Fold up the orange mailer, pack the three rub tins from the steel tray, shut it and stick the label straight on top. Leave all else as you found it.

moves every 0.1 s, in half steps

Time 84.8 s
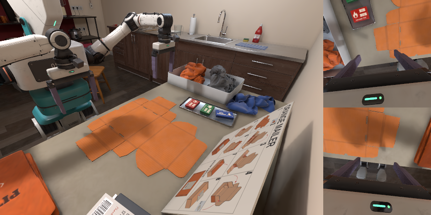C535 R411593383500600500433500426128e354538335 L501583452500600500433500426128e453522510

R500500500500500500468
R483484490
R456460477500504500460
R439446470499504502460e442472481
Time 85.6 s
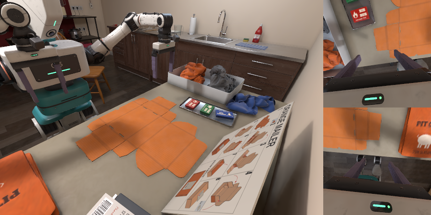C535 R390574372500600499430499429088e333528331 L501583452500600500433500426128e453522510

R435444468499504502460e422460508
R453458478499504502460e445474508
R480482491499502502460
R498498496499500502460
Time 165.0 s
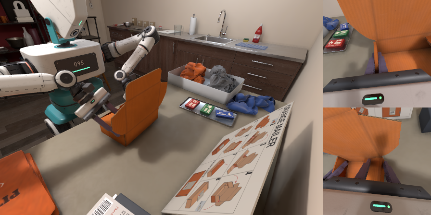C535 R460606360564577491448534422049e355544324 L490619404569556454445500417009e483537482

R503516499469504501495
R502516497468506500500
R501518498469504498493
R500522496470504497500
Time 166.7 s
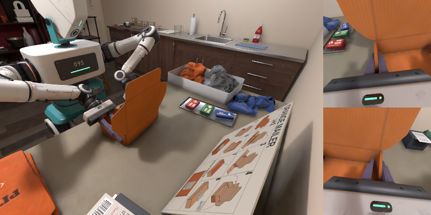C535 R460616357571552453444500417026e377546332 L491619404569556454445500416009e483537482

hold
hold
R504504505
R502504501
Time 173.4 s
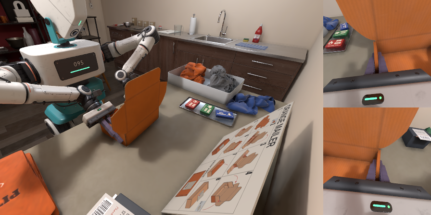C535 R459618356569555453444500417010e377547331 L491619404569556454445499417009e483537483

hold
R506520501497500494510 L505518499496502491505
R506520501497500494505
R504518500494502494500
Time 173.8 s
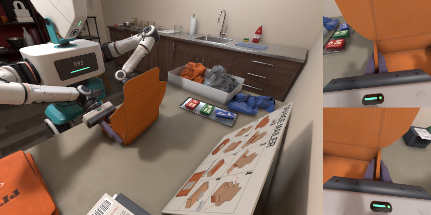C535 R460619356570556455445501416020e376547331 L491619404569556454445500417009e483537483

hold
R505516499 L507518499
hold
L507516499496500491500
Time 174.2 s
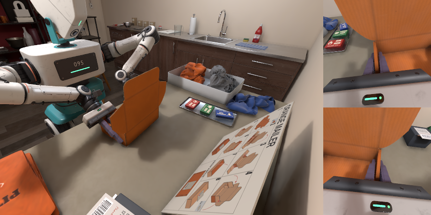C535 R460619357570556455445501416015e376547331 L491619404568556454444499417014e483537483

hold
hold
hold
R504518498
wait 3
R505518496492504493497 L507518499495500493497
R505518496492504493496
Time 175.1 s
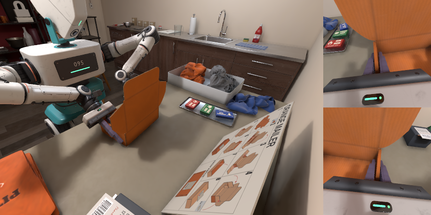C535 R460619357569557455445501416015e376547331 L491619404568556453444499417014e483537483

L509518500498500492500
L509516500498500492496
L507516499496500491500
R507518499493502492497 L507516499496500491497
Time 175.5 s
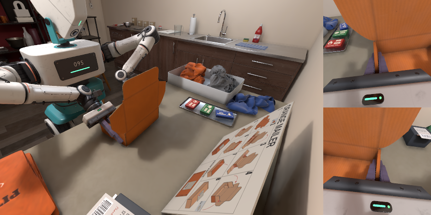C535 R459619356569557454445500417011e376547331 L491619404568556454444499417010e483537483

hold
hold
R507518499493500492500
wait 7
R507514499493500492505 L507514499495500493506
R509510500493500492520 L507512499495500493520
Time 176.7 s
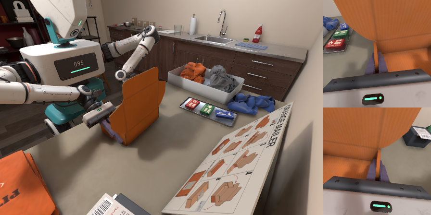C535 R459619356568557454444500417011e376547331 L491619404569556454445499417009e483537483

R508508502 L508508498
R507504499495502493522 L508506498496500491535
R505504499 L508502498
R505500499 L507502499
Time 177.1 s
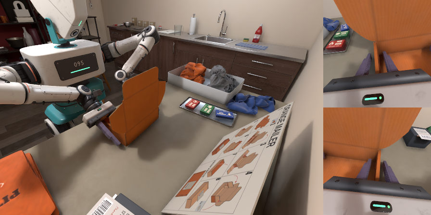C535 R460618356569556454445500417044e376547331 L491618404569555454445500417044e483537483

R504494500494502494500 L505498499
R504486500496502495500 L504490500499502497500
R499470502505502507500e492466507 L498472503505502507500
R490454506513502521503 L492454507514500520500
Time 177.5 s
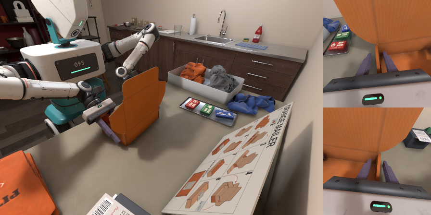C535 R460613357566560455444500417044e375544331 L491614405567560456444501417044e482534486

R484440507517500526500 L488440509517500526503
R483434509519500527504 L485432510518500529504
R483432506521500528500 L487432515517500530500e469454554
R478438502523500525500 L490438522514500531506
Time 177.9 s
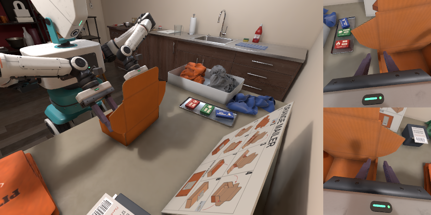C535 R456599358552578466444501417048e366532332 L489599408551578465444499417050e475522498

R473450491528500520500 L494452535509500533500
R467462481530500517504 L499464550504500534500
R464472475532500513500 L504472558501498535500
R463476472533502512500 L503476559499498534504
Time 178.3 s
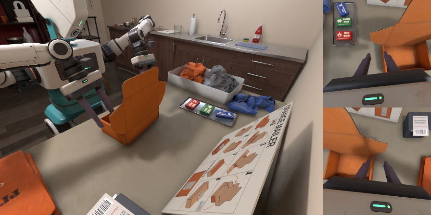C535 R449591355543589483444511418052e355533328 L489591417532589467446488417050e475526514

R464476470533502512500 L503478559499500534500
R464476470532502513504 L506476559499498534500
R462476469530502512500 L508476560502498533500
R461476471531502511500 L507476561502498533504
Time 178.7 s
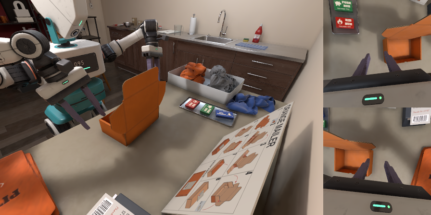C535 R440584347534594507441527424056e346537325 L490584432506594466452472417058e474534527

R463474472533502512500 L505476560501498535500
R464476470532502513504 L505476560501498535500e493518524
R464476470532502513500 L508478560502500533500e494514519
R465476473528500511500 L505478556501500531500e497514514
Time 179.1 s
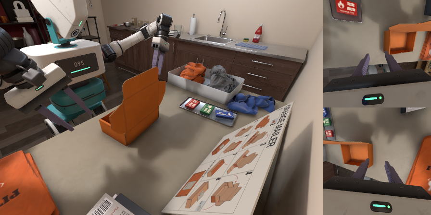C535 R431578341526592530437540434060e343541323 L491579446481592465462460417058e473540534

R479486484517500507500 L504486534501498519500
L503496511501498505503
R500502500 L500502500
hold
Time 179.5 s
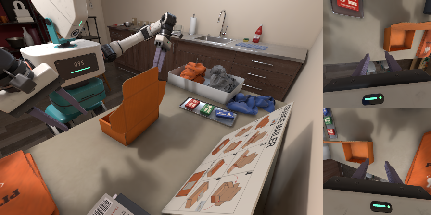C535 R430577339524591535436541435060e344542323 L491577448477591465465458416058e472541535

R500500500500500500500 L500502500
L500502500500500500503
L500500500
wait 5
R498500499
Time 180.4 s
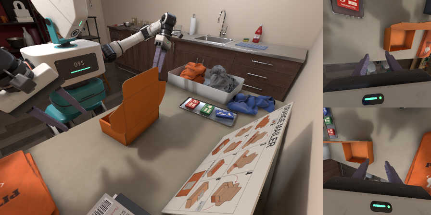C535 R430577339524591535436542436060e344542323 L491577448477591465465458416061e472541534

hold
hold
hold
B504500495
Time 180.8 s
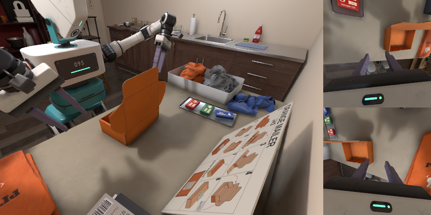C535 R429577339524591535436542436060e343542323 L491577448477591465465458416061e472541534

B514500483
B524499470
R502504497 B526499467
B518500478
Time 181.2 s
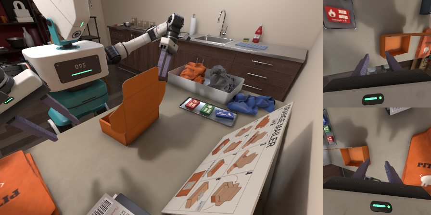C535 R427578328526591533431542441060e340542320 L498578431474591467458458419061e485541521

hold
hold
hold
hold
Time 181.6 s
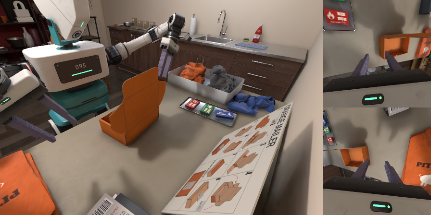C535 R427577328527591533431542441060e340542319 L498577431474591467458458420061e487541519

hold
hold
L518512501504486500500
L534524501509472500500
L538528501512468500500
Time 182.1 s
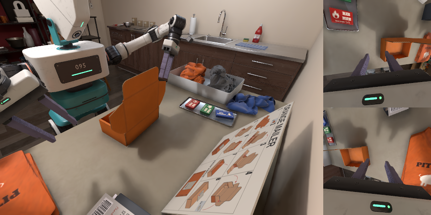C535 R427577328527591533430542441060e340542319 L502580431477592467466461414061e487541518

L540526502512468500503
L540526502512466500500
L539528504512466500505
L538526501512468500500
